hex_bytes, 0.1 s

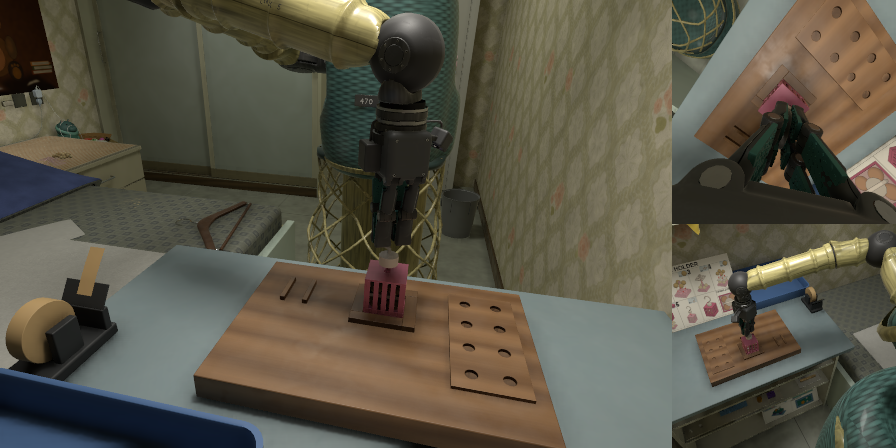R 83 249 526, 0 100 0, 23 0 -97, 4. Camera 417, 1 41 91, 100 -2 0

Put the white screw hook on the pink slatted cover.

7FF7FB814800800800FFF
